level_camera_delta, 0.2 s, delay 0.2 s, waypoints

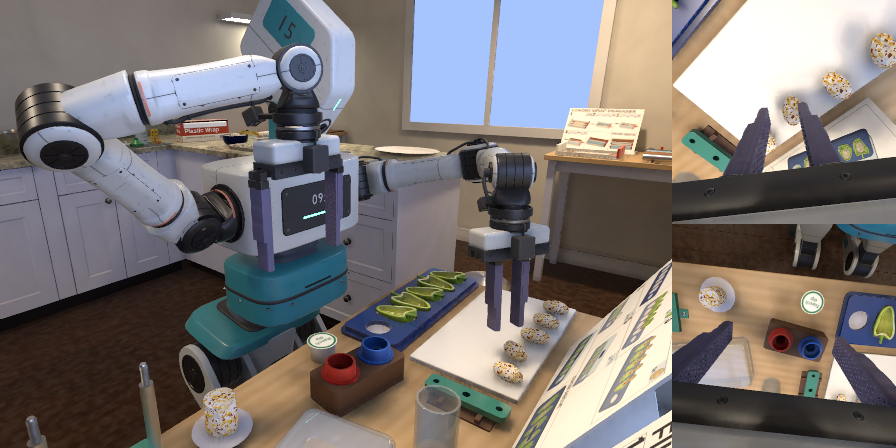R -54 235 638, 0 100 0, 67 0 74, 128. L 293 393 697, 3 99 -10, 95 0 31, 36. Base. Camera 466, 0 29 96, 100 1 0

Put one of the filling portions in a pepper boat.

R500500500 L517508487497508499500 B500500500
